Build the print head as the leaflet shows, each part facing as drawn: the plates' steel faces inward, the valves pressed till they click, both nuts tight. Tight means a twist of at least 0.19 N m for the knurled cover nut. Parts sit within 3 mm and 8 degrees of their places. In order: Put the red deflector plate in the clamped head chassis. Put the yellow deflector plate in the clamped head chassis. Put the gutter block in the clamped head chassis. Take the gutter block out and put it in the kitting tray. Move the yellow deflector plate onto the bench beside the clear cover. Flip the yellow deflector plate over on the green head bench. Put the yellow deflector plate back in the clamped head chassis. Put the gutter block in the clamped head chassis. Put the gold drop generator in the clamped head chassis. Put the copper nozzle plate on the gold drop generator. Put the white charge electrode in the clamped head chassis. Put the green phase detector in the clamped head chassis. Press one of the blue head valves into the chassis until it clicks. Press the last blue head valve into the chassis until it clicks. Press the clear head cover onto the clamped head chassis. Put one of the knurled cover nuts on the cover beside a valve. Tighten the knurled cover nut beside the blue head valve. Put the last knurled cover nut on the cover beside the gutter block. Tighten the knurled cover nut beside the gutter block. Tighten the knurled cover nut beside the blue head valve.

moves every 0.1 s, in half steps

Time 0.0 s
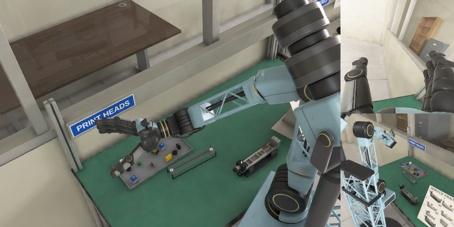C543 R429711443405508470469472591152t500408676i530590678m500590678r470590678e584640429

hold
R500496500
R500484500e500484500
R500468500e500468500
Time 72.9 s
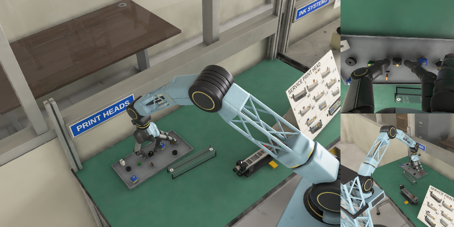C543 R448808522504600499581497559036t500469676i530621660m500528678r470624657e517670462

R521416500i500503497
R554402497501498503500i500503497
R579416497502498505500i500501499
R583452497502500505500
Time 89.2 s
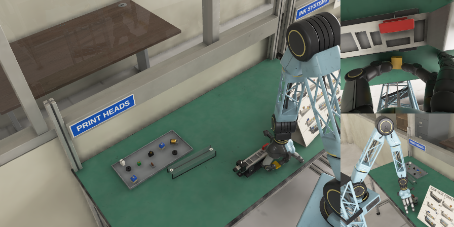C543 R592815495504600503591495542020t500477657i530608669m500520659r470610668e589633467

Rr500499500
hold
Rr500496502
Rr500495503
Rt500502499i500496502m500496499r500495503
Ri500495503r500494504
R502502496i500494504r500493504
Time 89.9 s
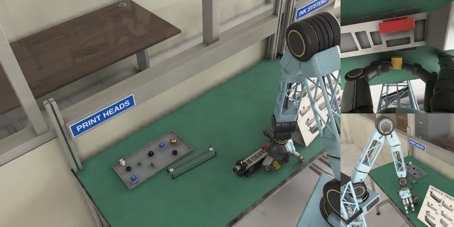C543 R592815495504600503591495542020t500477657i530608669m500520660r470609669e589633467

R502500496i500493504r500493504
R499498497t500503499
R499494497m500496499r500494503
R499492497
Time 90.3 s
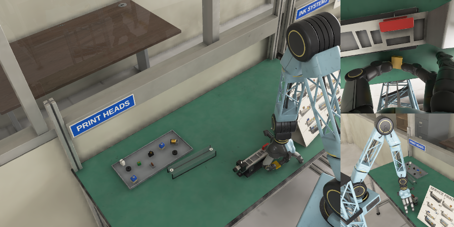C543 R593814495504600502591495542019t500477657i530605671m500519660r470605671e589632466

R500488500
R500484500t500502499i500499500m500497499r500500501
R500482500i500504498m500498499r500504498
R500482500i500506497r500506497
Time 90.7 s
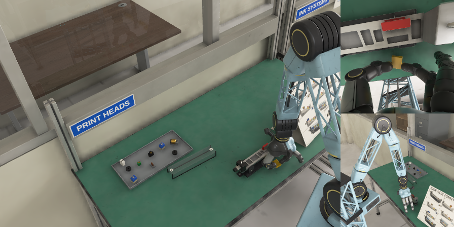C543 R593811494503600502591496542019t500477657i530602672m500519660r470603673e590630462

R500480500i500506497r500506496
R500482500i500504497
R500490500
hold
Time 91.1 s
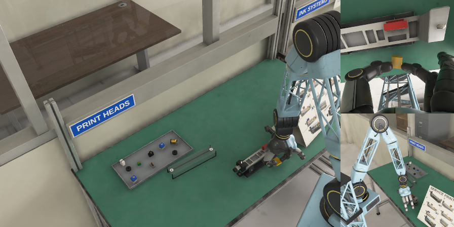C543 R592808494503600502591497542019t500477657i530608669m500519660r470609669e591628459

R500500500
Ri500502499r500501499
R500494500
R500468500
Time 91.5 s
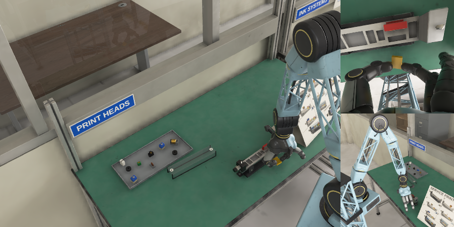C543 R593807494503600501591497542019t500477657i530610667m500519660r470609668e591628458

R496436500498496499500
R478414502495482497500e517460414
R460408508489466494500e521466418
R433414514483454489500i500499501m500497499r500500501e501482444
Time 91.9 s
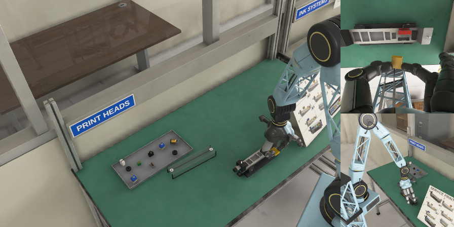C543 R587789495505600498582497556019t500477657i530611667m500519660r470610668e594620441

R404426519480446482500t500503499i500497502r500498502
R380444522477442479500i500496503m500496499r500496503
R368460522476442473500i500494504r500495503
R365474523478442470500i500494504r500495503
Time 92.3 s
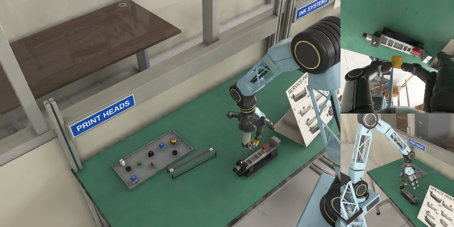C543 R562777499525596488552497585019t500477658i530606671m500519660r470606671e584622439

R362486521480442469500t500504498i500495503m500495498r500495502
R358496520486442467500r500496502
R359504518489442465500
R360514516492440464500i500498501r500498501
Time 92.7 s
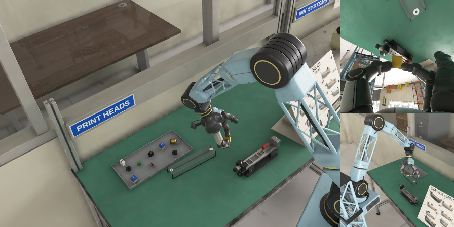C543 R533776503551586495512499599019t500477658i530602673m500519660r470602673e559635445

R360524516496440464500
R365538514502438467500
R372554511505436469500
R398566509507442474500
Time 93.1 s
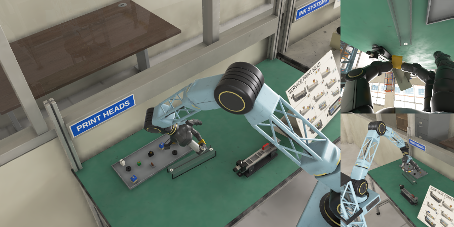C543 R507784507566571522468500595019t500477658i530601674m500519660r470600673e534655443

R434572505507452483500e433568478
R468556501505468491500
R489526499
hold
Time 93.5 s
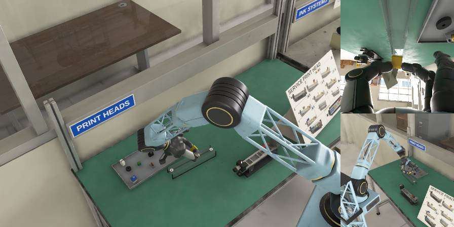C543 R500793508565566536451501587019t500477658i530601674m500519660r470600673e524665439

Rt500503499i500501499m500497499r500502499
R500502500i500505497r500505497
Ri500507496r500507496
Ri500507496m500498499r500507496
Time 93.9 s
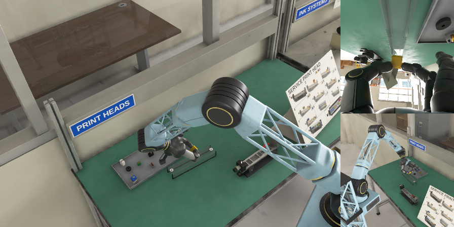C543 R500793508565567536451500587019t500477658i530606671m500519660r470606670e524665439

hold
hold
R500492500499508502500
R499480502499522502500i500502499m500497499r500502499
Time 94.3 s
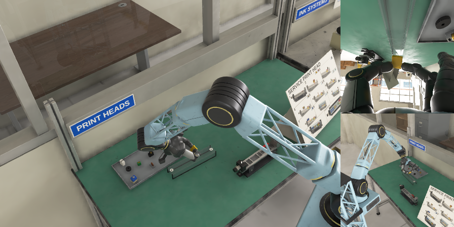C543 R500792507566567533455500589019t500478658i530609669m500520660r470609669e525665440

R498476504497542505500
R497484505494560511500
R499492506494570515500
R499496506495574518500i500499500r500499501
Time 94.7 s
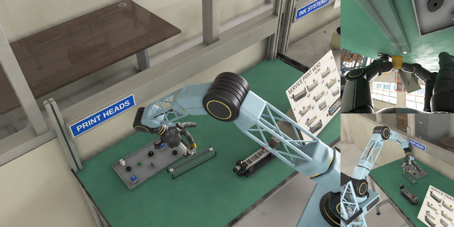C543 R500789508568574502497501600019t500478658i530610668m500520660r470611668e526668449

R498498504498574521500t500503498i500498501m500496499r500497502
R499498502500572525500i500496502r500496503
R502498501502572526500t500504498i500495503m500495498r500495503
R502498501505572525500i500494504r500496502e555464541
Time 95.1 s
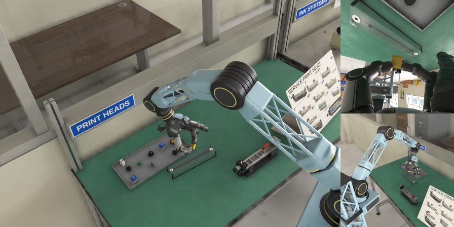C543 R499789507547584472547503588019t500478658i530606671m500520660r470606671e534666459

R502500501506572523500i500495503
R501500498507572524500i500496502r500496502
R500502496511572522500
R502502496514574521500
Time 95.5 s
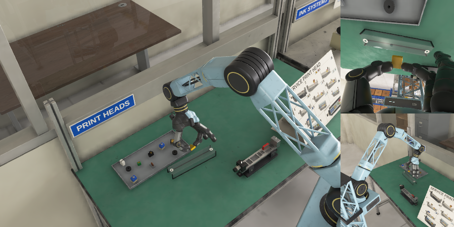C543 R498789507515591462584509553019t500478658i530601673m500520660r470602673e545657463

R500502496516574517500
R500502496517572516500
R499506493517572511500
R499506493519574508500
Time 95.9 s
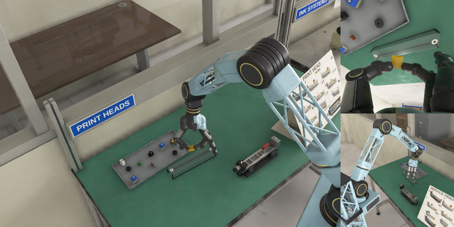C543 R497790506490595470599514511019t500478658i530601673m500519660r470601673e553646457

R498506492520574501500
R498506492519572499500
R495510493518570496500
R495510493515568492500
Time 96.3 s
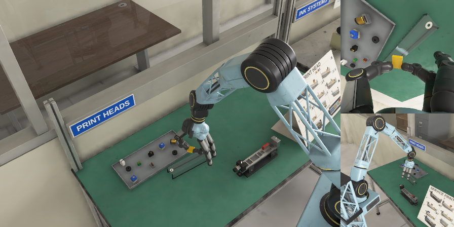C543 R497792506479597491590515460019t500478658i530601673m500519660r470601673e553639446

R495512493514564491500
R494514494514562491500
R496516495512560490500
R496520495508550493500e440530430
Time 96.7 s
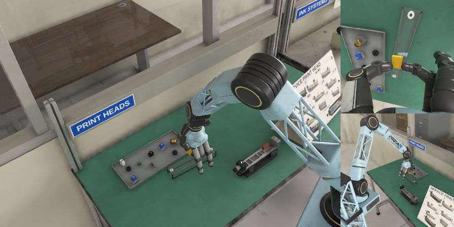C543 R496795505486599509560516421019t500478658i530601673m500520660r470601673e545641431

R497522496505538496500e443534440
R500514500502522496500
hold
R500500500t500503498m500496499r500499500
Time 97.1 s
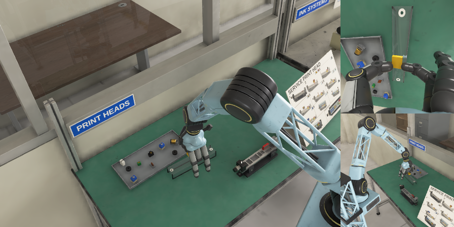C543 R495797505489599512548516414019t500478658i530601673m500520660r470601673e537646423

Rt500502498i500503499m500497499r500502499
Ri500506497r500506497
Ri500506496r500507496
Ri500505497r500506497
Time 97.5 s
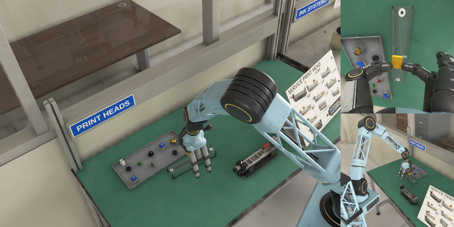C543 R495797505489599512549516414019t500477658i530606671m500520660r470606671e537646423

hold
R502502501
R506508501i500501499r500502499
R509516500e488510496
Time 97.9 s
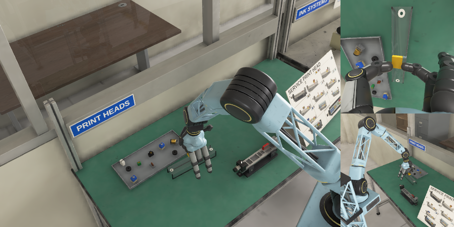C543 R496799505489599512549516414019t500477657i530609669m500520660r470611668e537646424

R507520499i500501499r500503497e481516492
R503524499r500505496e480518494
R500522500r500503498e486514501
R499518502r500498501e493510505
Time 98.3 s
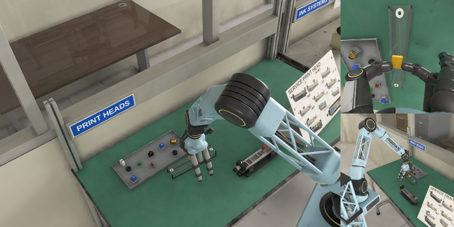C543 R497803505489599512549516414019t500477657i530610668m500520660r470615665e533650423

R500512500r500498501e496506507
R500510500r500500499e497504505
R500506500r500499501e498502504
Rt500502499m500498499r500498501e499502502
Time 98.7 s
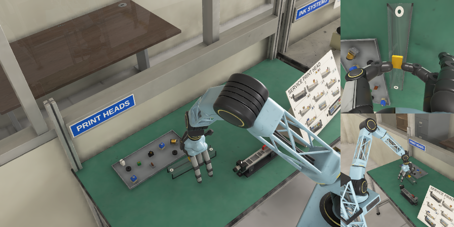C543 R497805505489599512549516414019t500477657i530610668m500520660r470613667e532651424

Rt500501500m500499500r500499501
Rt500499500m500501500
hold
Rt500499500m500501500
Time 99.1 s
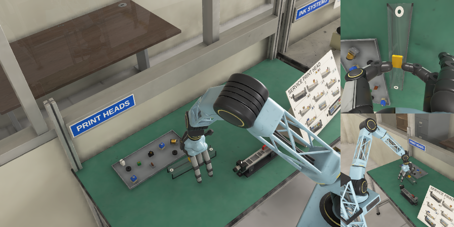C543 R497805505489599512549516414021t500477658i530610668m500520661r470612667e532651424

Rt500497500i500503498m500503500r500503498
Rt500494500i500509494m500506500r500507494
Rt500492500i500511492m500508499r500509493
Ri500510493r500509493
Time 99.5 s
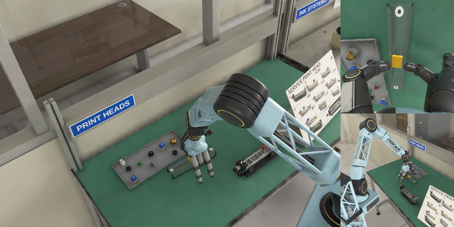C543 R497805505489599512549516414033t500471658i530619662m500527660r470620661e532651424

Ri500506495m500504500r500506495
Ri500504497r500503497
hold
Ri500501499
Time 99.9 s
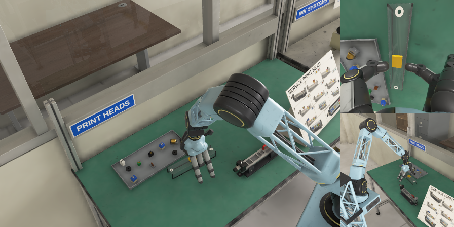C543 R497805505489599512549516414038t500468657i530624658m500529660r470620661e532651424

Rr500503497
Rr500503497
Ri500501499r500503497
Rr500503497
Rr500506494
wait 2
R500498500
R500490500
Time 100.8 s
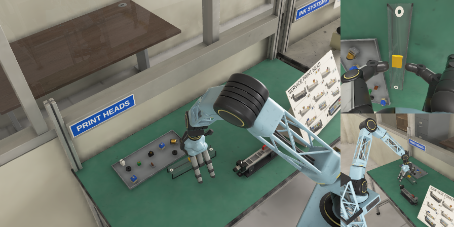C543 R497805505489599512549516414038t500468658i530625657m500529660r470619662e532651424

R502480501
R503468499
R501462498
R498472499
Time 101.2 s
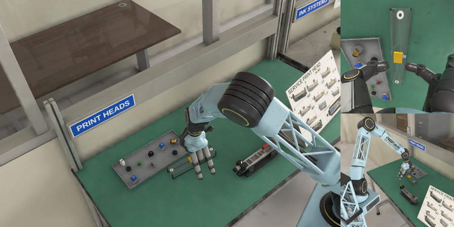C543 R497799505489599512549516414038t500468658i530625657m500529660r470619662e535648422

R500490500501502498500
hold
R500500500500500500500
hold
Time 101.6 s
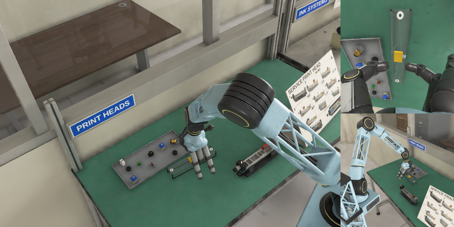C543 R497798505489599512549516414038t500468658i530625657m500529660r470619662e535647420

hold
R499492502500480500500t500499500m500502500
R501484503497458501500t500498500m500503500
R503482506493442501500
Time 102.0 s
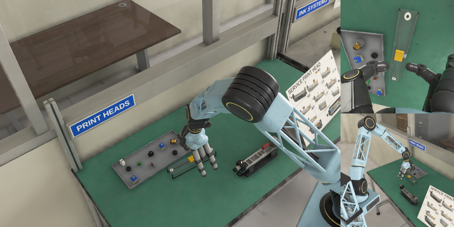C543 R497796505487599509565515425041t500467658i530625657m500531660r470619662e538645424

R502486508489436499500
R502490508488432498500
R501492507488430498500
R501494507488430496500
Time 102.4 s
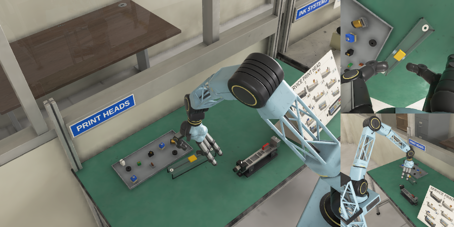C543 R497794506489599494594509466043t500466658i530625657m500532660r470619662e543644436

R500498509489432494500
R500500509489432494500
R501502507490432493500
R499504506493432492500
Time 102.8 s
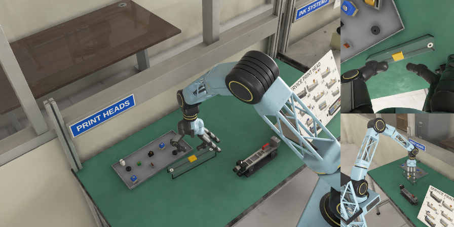C543 R497794507500599485599503517043t500466658i530625657m500532660r470619662e543647444

R498508504495434493500
R501514503497448494500
R499516502497462496500
R500512500501480498500
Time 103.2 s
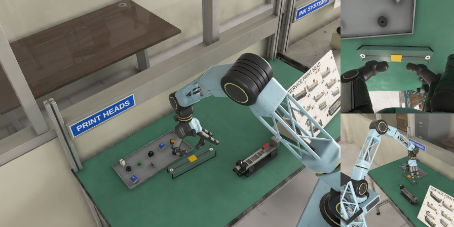C543 R497797508509598484586500550043t500466658i530625657m500532660r470619662e540651447

hold
R500500500500500500500
hold
hold
